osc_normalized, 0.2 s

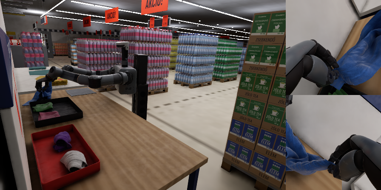R 755 -247 140, 43 24 -87, 76 43 49, 0, tips 18 43 122, 24 57 124, 6 56 124, -13 52 121. L 764 72 134, 18 -8 -98, -90 38 -20, 0, tips 18 -42 121, 25 -59 124, 6 -58 123, -13 -54 121. Base. Camera 410 1609 537, -32 -90 -29, -95 32 4

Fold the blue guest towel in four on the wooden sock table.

[-0.002, 0.000, 0.100, 0.000, 0.000, 0.000, 1.00, 0.000, 0.000, 0.000, 0.000, 0.000, 0.000, 0.000, 0.000, 0.000, 0.000, 0.000, 0.000, -0.002, 0.000, 0.099, 0.000, 0.000, 0.000, 1.00, 0.000, 0.000, 0.000, 0.000, 0.000, 0.000, 0.000, 0.000, 0.000, 0.000, 0.000, 0.000, 0.000, 0.000, 0.000]
